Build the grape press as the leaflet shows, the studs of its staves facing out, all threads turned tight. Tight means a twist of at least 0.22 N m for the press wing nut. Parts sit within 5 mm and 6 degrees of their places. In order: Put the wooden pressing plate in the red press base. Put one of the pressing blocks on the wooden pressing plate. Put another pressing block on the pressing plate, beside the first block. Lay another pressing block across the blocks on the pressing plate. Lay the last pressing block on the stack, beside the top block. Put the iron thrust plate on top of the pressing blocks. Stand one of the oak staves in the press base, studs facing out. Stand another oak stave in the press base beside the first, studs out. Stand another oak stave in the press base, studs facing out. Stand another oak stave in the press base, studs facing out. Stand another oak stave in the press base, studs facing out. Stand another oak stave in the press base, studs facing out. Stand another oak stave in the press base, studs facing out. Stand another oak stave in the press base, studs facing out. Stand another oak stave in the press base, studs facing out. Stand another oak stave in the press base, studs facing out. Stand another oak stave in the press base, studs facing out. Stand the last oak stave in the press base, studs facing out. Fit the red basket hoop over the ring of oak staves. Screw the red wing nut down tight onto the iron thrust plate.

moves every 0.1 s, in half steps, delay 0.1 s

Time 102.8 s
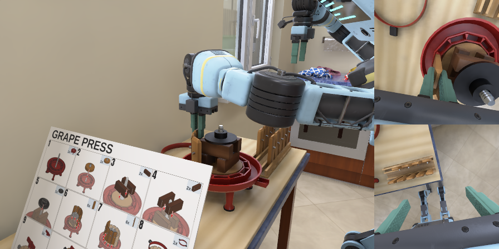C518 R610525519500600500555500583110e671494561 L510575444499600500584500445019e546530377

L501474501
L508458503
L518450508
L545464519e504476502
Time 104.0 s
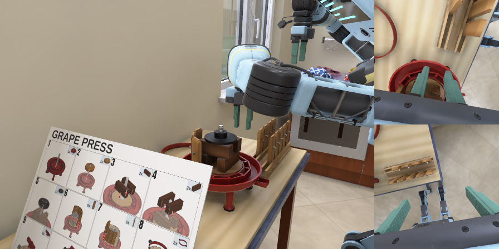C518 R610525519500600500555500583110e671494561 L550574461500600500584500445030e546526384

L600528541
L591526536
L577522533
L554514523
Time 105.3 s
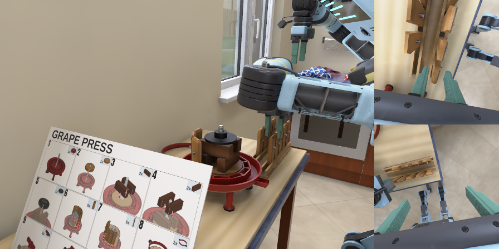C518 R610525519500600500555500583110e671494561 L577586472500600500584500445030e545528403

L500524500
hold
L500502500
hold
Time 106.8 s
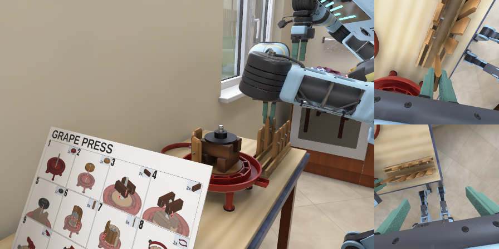C518 R610525519500600500555500583110e671494560 L570572474500600501595500467011e547521400

L419486498499412501500e501492483
L420496493500410500500e501494483
L423500487501410501500
L426498482500412503500
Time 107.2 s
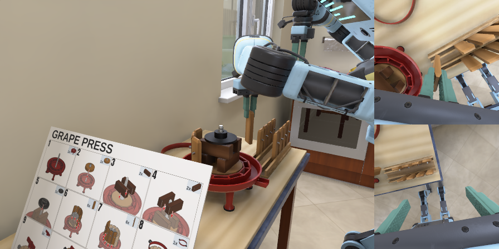C518 R610525519500600500555500583110e671494560 L553568473501600500594499533011e547518397

L427498475499410501500
L430498469500410500500e501496475
L432498462501410501500e503492470
L434498458501410501500
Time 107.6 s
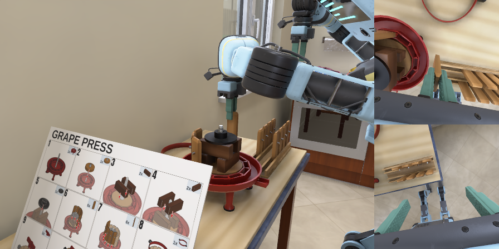C518 R610525519500600500555500583110e671494560 L537568468500600500552500585011e547518392

L438500454500414500500
L441498451500416500500
L449498454499428501500
L460498460499442501500e505494476
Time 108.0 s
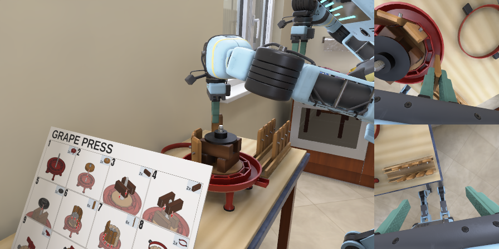C518 R610525519500600500555500583110e671494560 L523567458500600500488500599011e547519385

L474498472500460500500
L485498484500476500500
L493500493
L499500499500498500500
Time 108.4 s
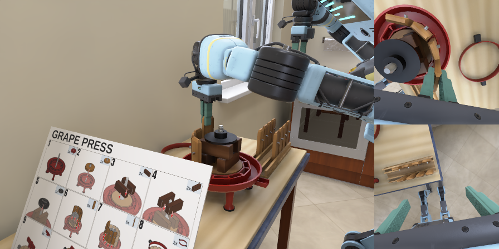C518 R610525519500600500555500583110e671494560 L516567451500600500456500590011e548518382

hold
hold
L500510497
L499522496
L500530497
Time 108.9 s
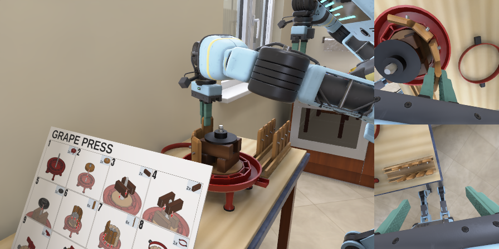C518 R610525519500600500555500583110e671494560 L516568451500600500455500589011e548519381

L500532500
L500528500
L500524500
L500512500
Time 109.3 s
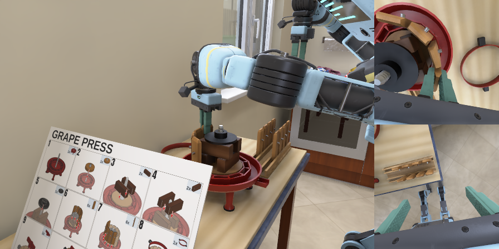C518 R610525519500600500555500583110e671494560 L516574450500600500455500589011e547522380

L500506500
hold
hold
L500504500500500500510
L499502501500500500508
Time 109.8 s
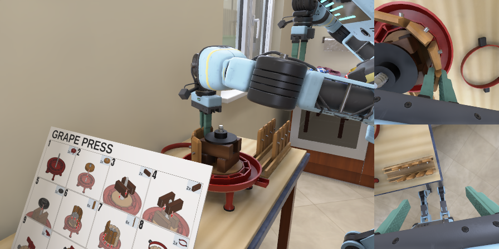C518 R610525519500600500555500583110e671494560 L516575450500600500455500589011e547522380

L499490501
L501472501
L504452504500506500500
L510444507500514500500e507472507
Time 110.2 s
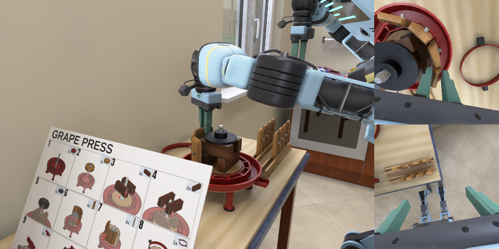C518 R610525519500600500555500583110e671494560 L516572450500600500456500590019e547521380

L523456516500532500500e507472510
L540478528500554500500
L554502537500572500500
L559518543500582500511
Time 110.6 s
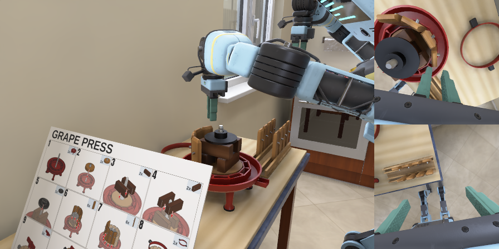C518 R610525519500600500555500583110e671494560 L523564455500600500486500599019e548517383

L565524546500588500500e495508527
L565524546500590500500e496506531
L565524546500588500500e496508537
L565526546499588499500e496512539
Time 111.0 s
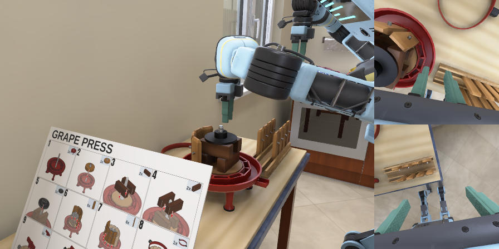C518 R610525519500600500555500583110e671494560 L537569465499600500551500586030e547518388

L565524546499590499500e497510541
L565526546500590500500e498512545
L565524546501590499500e500514547
L565526546500588497500e502512552
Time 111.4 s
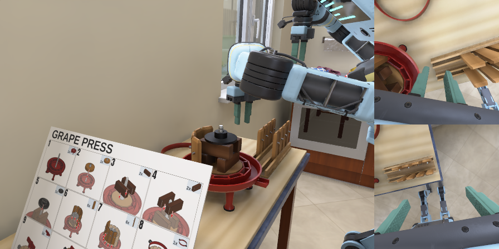C518 R610525519500600500555500583110e671494560 L551575476500600500594500534030e547521398

L562524546500586500500
L561524545500584500500
L552520536501572499500
L541516530501558499500
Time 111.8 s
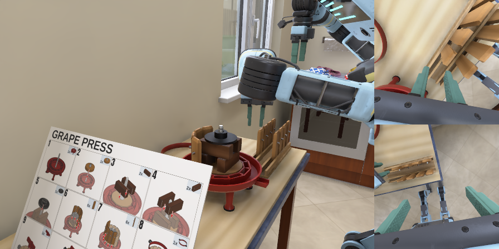C518 R610525519500600500555500583110e671494560 L565580486500600500596500470030e548524410

L527510521500540500500e507500529
L517506512500524500500
L508502506500512500500
hold
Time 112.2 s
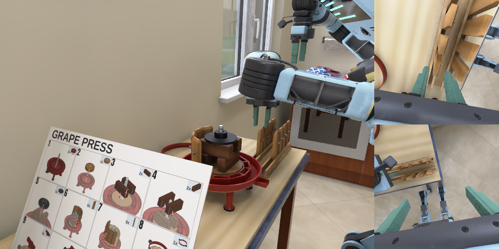C518 R610525519500600500555500583110e671494561 L570582490500600500584500446030e549525416

hold
hold
L500516500
L499534499503500500500
L499542499
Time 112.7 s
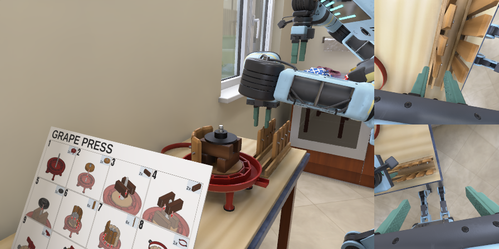C518 R610525519500600500555500583110e671494561 L571583490500600500584500445030e549526417

L500536500500500500470
L500522500
L500510500
hold
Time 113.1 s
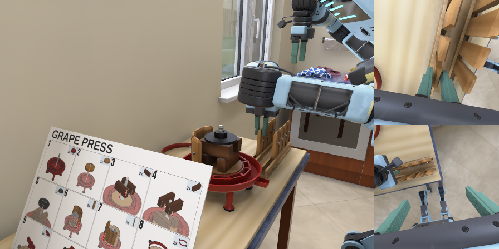C518 R610525519500600500555500583110e671494561 L570591490500600501584500445012e548530416

hold
hold
L500488500
L499470499500498500500
L494442497500492500500
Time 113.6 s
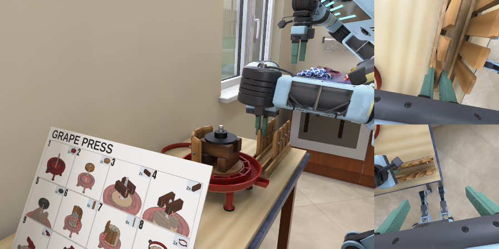C518 R610525519500600500555500583110e671494561 L570590490500600501584500445011e548530416

L488420490500484500500e505454485
L473418476500462500500e503452470
L456430462500438500500e499462455
L442454452500420500500e495474442
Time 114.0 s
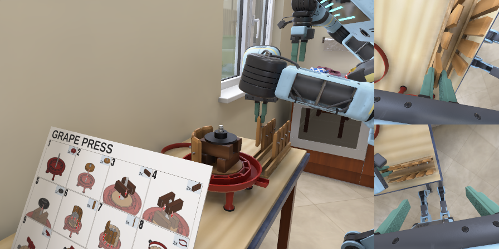C518 R610525519500600500555500583110e671495560 L567575487500600501591500459011e549522412

L436478445499410499500e494486435
L434490444500406500500e495492436
L434496444500406500500e497498440
L434498444500406500500e499496443
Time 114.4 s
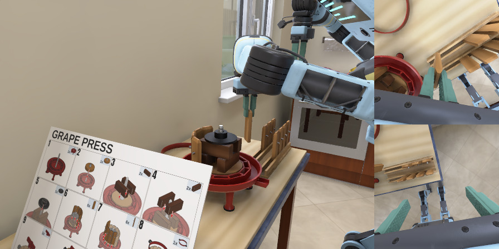C518 R610525519500600500555500583110e671494561 L554568476500600501597500524011e547518399

L434498444500406500500
L436498445500408500500
L437498447500410500500
L445498453499420501500e504500463
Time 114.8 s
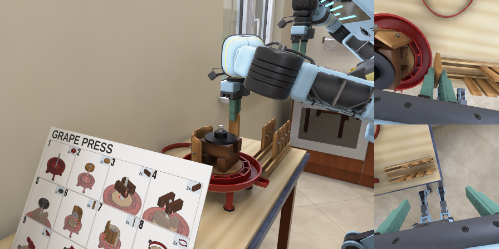C518 R610525519500600500555500583110e671494561 L539567463500600501557499582011e547518387

L456498462499436501500e505496473
L468498475500456500500e505494482
L482500484500474500500e502498490
L490500493500488500500
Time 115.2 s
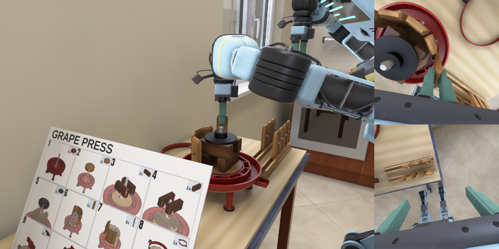C518 R610525519500600500555500583110e671494561 L529567455500600501511499599011e548518380

hold
hold
hold
L499508499499500501500
L497520497
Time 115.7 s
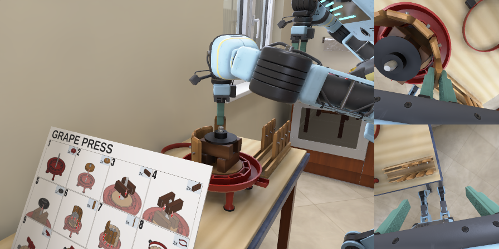C518 R610525519500600500555500583110e671494561 L528567454500600501506499600011e548518379

L499528499
L500530500
L500528500
L500522500
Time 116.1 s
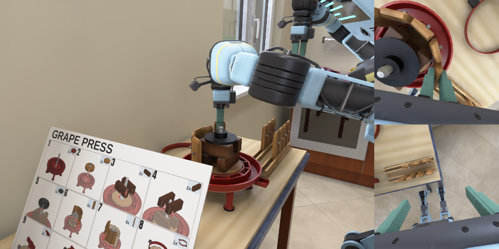C518 R610525519500600500555500583110e671494561 L527573453499600500506500600011e548520379

L500512500
hold
L500506500
hold
L500506500499500499510
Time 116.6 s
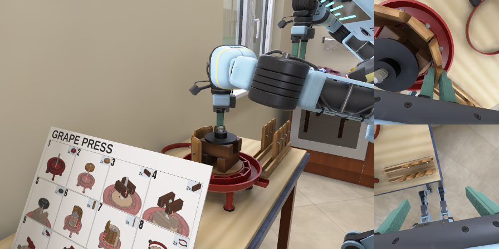C518 R610525519500600500555500583110e671494561 L527575453499600500506500600011e547522379

L501504501499500499508
L500500503500500500500
L500484503
L501470501
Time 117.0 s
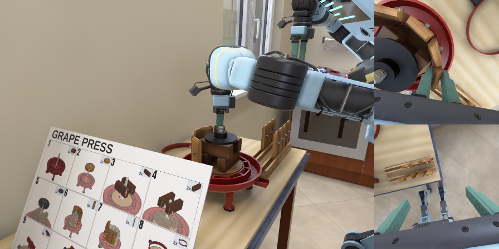C518 R610525519500600500555500583110e671494561 L527575453500600500506500600019e547522379

L501450501500502500500
L506434503500508500500e507472507
L521440511500522500500e508470509
L538460517500540500500e505476514
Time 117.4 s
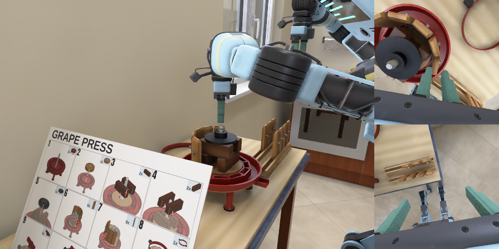C518 R610525519500600500555500583110e671494561 L529564454499600500511500599019e548518380

L556488528500560500500
L568512535499574499511
L576530538499582499500
L581536540500588500500e495508532
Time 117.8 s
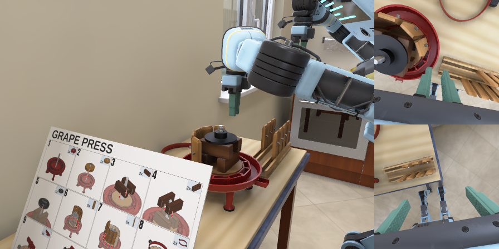C518 R610525519500600500555500583110e671494560 L542562461499600500556501583027e548516384

L582538541500588500500
L582540541500588497500
L579540541500588497500
L579538541501586499500e499512555
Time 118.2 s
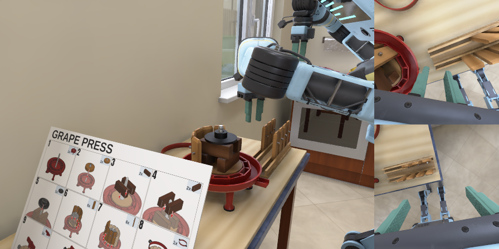C518 R610525519500600500555500583110e671494560 L560571470500600500596500529030e547519393

L578536540500584500500
L574534535500580500500
L561530531500568497500
L547524524500552497500
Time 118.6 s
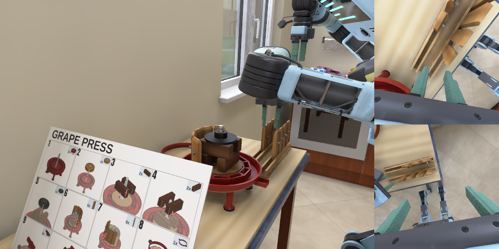C518 R610525519500600500555500583110e671494560 L577579478500600500595500468030e547522406

L532516517501536499500
L519508509501522501500e504500516
L510504505500510500500e504494510
hold
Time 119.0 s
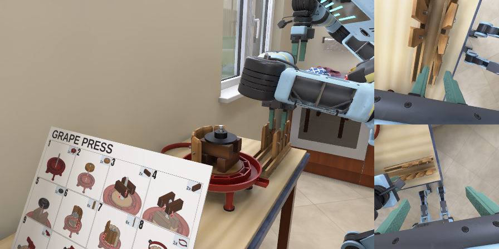C518 R610525519500600500555500583110e671494560 L583582481500600500584500445030e548525413

hold
hold
L499516499
L500532500
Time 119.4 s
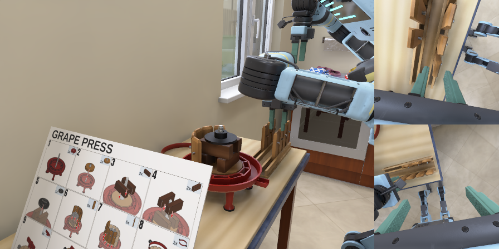C518 R610525519500600500555500583110e671494561 L583582482500600500584500445030e548524413

L500540500
L500536500501500501470
L500522500
L500508500
